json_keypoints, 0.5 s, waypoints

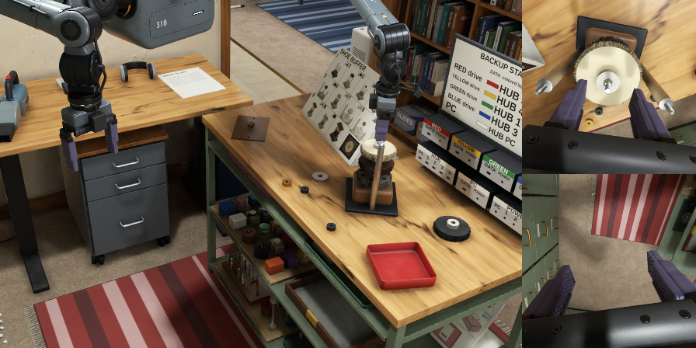R 300 -463 394, 0 0 -100, 0 100 0, 94. L 563 340 241, 0 -1 -100, 55 -83 0, 56. Base. Camera 1325 -1101 1099, -54 64 -54, 75 66 3
{"right": {"points": [300.1, -463.2, 514.4, 300.1, -520.3, 394.5, 300.0, -406.3, 394.3]}, "left": {"points": [563.2, 341.1, 361.2, 583.5, 308.8, 241.2, 541.7, 372.0, 241.1]}, "base": [0.0, 0.0, 0.000]}

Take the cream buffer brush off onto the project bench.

{"right": {"points": [299.8, -463.0, 514.1, 299.7, -520.0, 394.1, 299.6, -406.0, 394.2]}, "left": {"points": [561.6, 342.4, 323.9, 582.4, 310.4, 204.0, 540.8, 373.8, 203.8]}}
